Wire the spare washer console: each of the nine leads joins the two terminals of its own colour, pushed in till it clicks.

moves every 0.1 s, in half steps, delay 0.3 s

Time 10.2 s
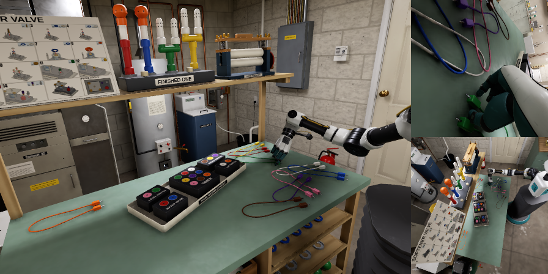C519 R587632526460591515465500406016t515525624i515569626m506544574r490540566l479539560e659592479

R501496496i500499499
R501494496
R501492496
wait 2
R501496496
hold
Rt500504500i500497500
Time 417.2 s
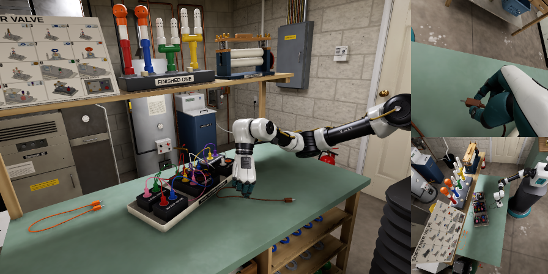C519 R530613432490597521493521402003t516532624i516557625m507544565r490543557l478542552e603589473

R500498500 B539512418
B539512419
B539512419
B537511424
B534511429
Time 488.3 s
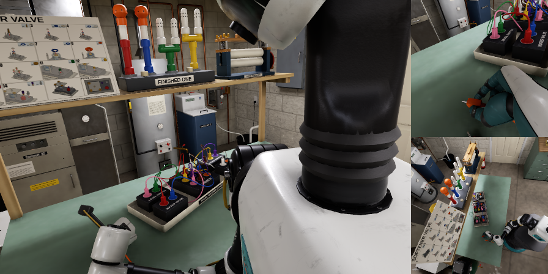C519 R419626396435571527539501592003t516533624i516558626m506545566r490541559l479541553e512628353

R451376451490474509500
R446374454494462508500r499501499
R444376457500454506500t501508498i501492497
R445374459506446505500t501510498i501491497m500500499l500500499
R449372458511440503500t502511497i502489496m500500498r500501499
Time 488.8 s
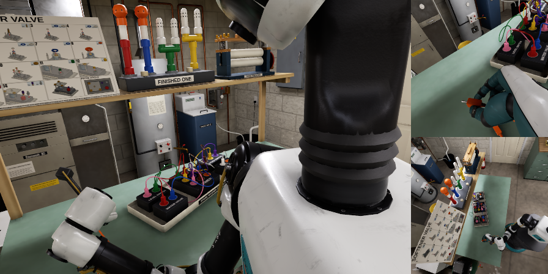C519 R410598385426566516530511595003t516533624i516558626m506545566r490541559l479541553e490623345

R453368458520436504500t502513496i502488496r500501498l500501498
R459370458527434506500t501514495i502487495
R468372460533434506500t501515495i502485495m500500499
R480374462538436507500
R489378466540438508500
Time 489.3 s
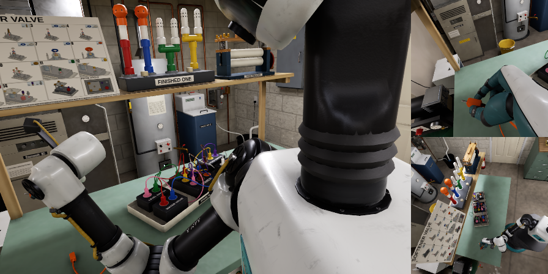C519 R396567374425564485485506599003t516534625i516558626m506545564r490543557l478541552e468609347

R498384467543440511500i503485494
R507388470548444512500
R514392472550446513500
R521396474551448515500
R528400476552448517500
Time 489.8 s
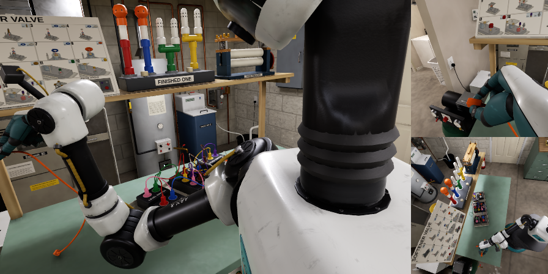C519 R391538364434568468437475574002t516534624i516557626m506545563r490543556l478542551e454590356

R536406480552450517500
R543408482554452518500
R549414482555454520500
R554416485556454524500
R561422487556456524500
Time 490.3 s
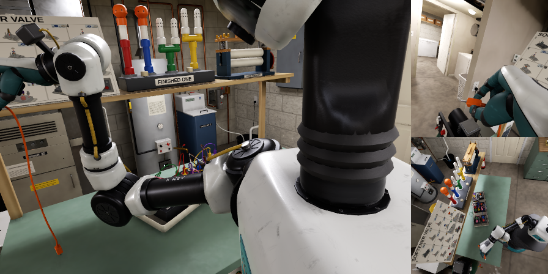C519 R396513359439574471420444522002t516534624i517557626m506545563r490543556l478542551e449571368

R566426490555456527500
R573432492553458527500
R573438493553458527500t502515495
R568450495545466523500
R555460495533472519500
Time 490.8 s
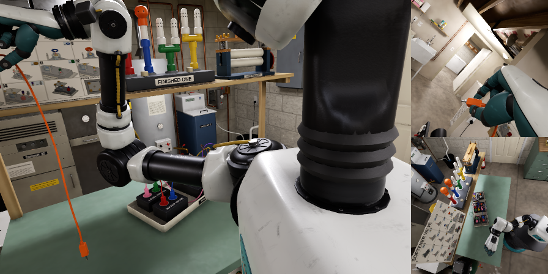C519 R410494357434573483435433463002t516534624i517557626m506545563r490543556l478542551e451554380

R534476494518484511500
R513488496508492504500t502511497i501490496m500500499
Rt501507498i500494498
Rm500500501r500500501l501499501
hold
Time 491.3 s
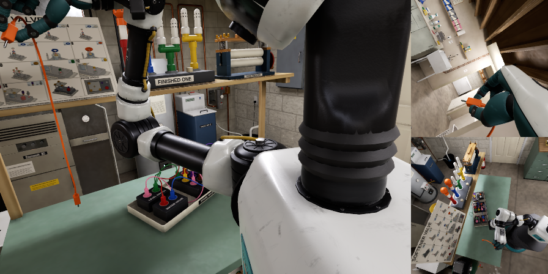C519 R424483357425565488461442428002t517534624i517557626m506545563r490543556l478542551e457542389

Rm500499502
hold
R505496496
hold
hold
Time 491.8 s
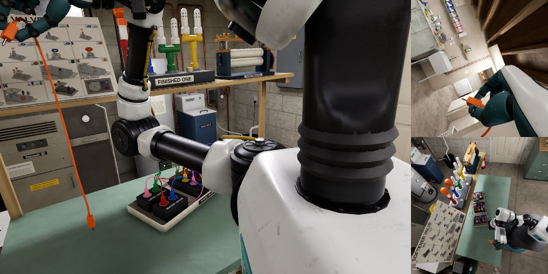C519 R423483356425565488462443427003t518534624i516558626m506545564r490543557l478541552e457542389

hold
hold
Rt498507498r500500501l500500501
B498499499
R503496495 B495496498
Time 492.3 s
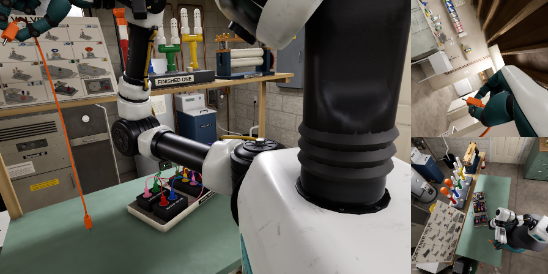C519 R424483356425565488462443427002t518534624i516558626m506544565r490543557l478541552e457542389

B491493496
B487490494
B483487492
B479484491
B475481489
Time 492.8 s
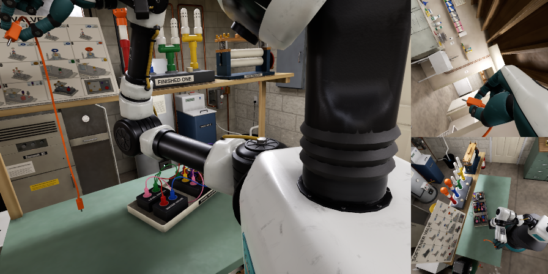C519 R425483358425565488462443427002t517534624i516558626m506544565r490542558l478541553e459542391

B472479488
B470477487
B467475485
B464473484
B462471483
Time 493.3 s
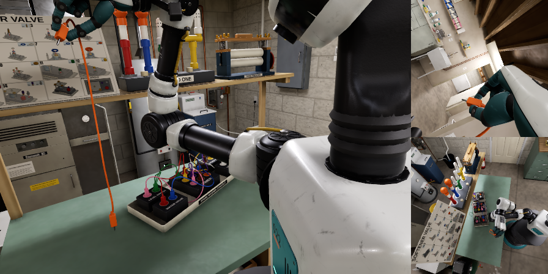C519 R439483371425565491459443429002t517534624i516558626m506544565r490542558l478541553e474542403

B460470483
B460470482
B458469481
B458468481
B457468481
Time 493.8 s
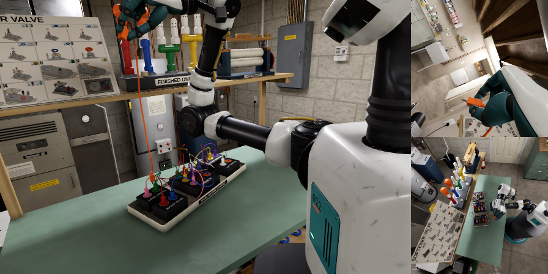C519 R462483391424565495455443431002t517534624i516558626m506544565r490542558l478541553e499542420

B458468481
B459469482
B461470483
B461471483
R499496494 B463472483
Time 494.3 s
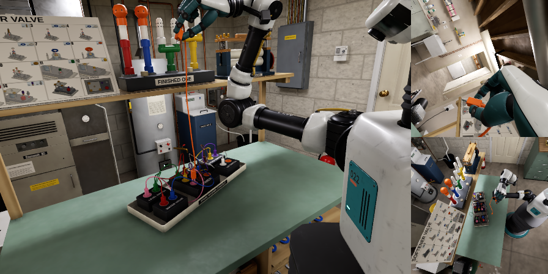C519 R491483412424565501450443435002t517534624i516558626m506544565r490542558l478541553e529542439

B466475485
B468476486
B471478487
B475481488
B478483490
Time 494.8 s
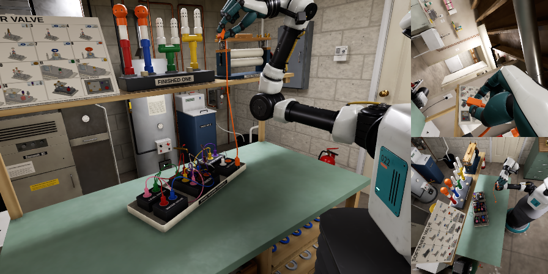C519 R518483430424565505447443438002t517534624i516558626m506544565r490542558l478541553e557542454

B481486492
B485488494
B489492495
B493495497
hold
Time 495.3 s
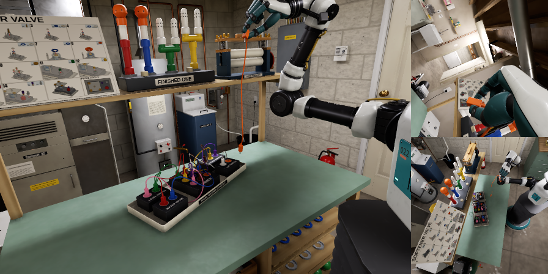C519 R536483440424565508444443440002t516534624i516558626m506544565r490542558l478541553e576542463

hold
hold
hold
hold
Ri501492497
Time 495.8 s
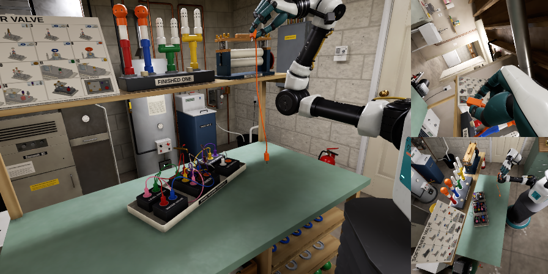C519 R540483443424565509444443440002t516534624i516558626m506544565r490542558l478541553e580542465

hold
hold
hold
hold
R492522484501498497500
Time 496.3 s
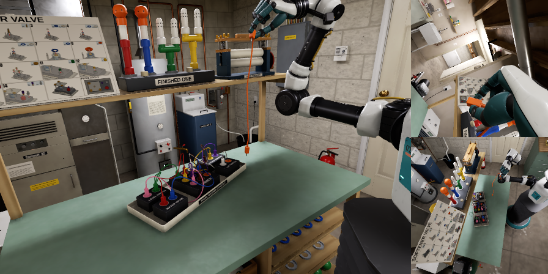C519 R540483443425565509444443441002t516533624i516558625m506544565r490542558l478541553e581542465

R481550472501494494500
R467582457503490491500
R459598448503488491500
R456610441502486489500
R457610442501484490500t499507498
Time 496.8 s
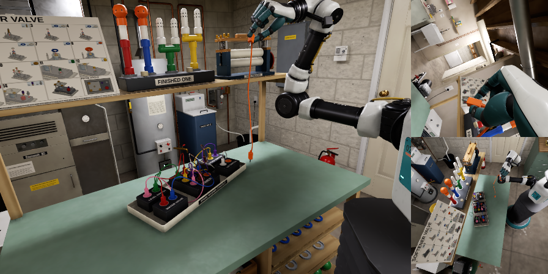C519 R538488440426566508444444439002t516533624i516558625m506544565r490542558l478541553e581546465

R466598453502486492500t499508498i501492498
R475580466501490494500t499509497i501490497r500500499l500500499
R488552479t499507498i501492498
R497532488t500507498l501500500
R501516494
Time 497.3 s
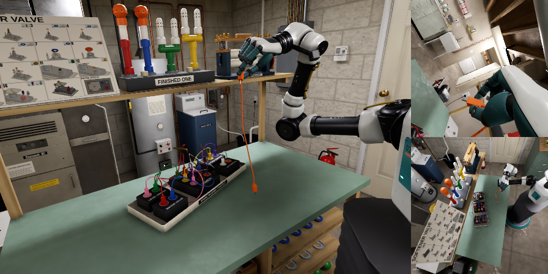C519 R528514428431572501447450432003t516533624i516558625m506544565r490542558l478541553e582567463

R501512497499500498500r500500501
R501508497
R501506497
R501506494
R501506494
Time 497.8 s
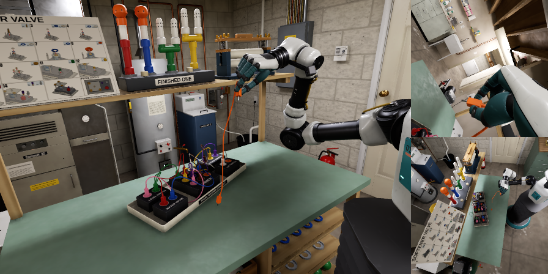C519 R526524426432573500447450431003t516533624i516558626m506544565r490542558l479541552e586574463

R502508496
R502508499
R501508504501500497500
R499510513502502492500
R497512531501504483500
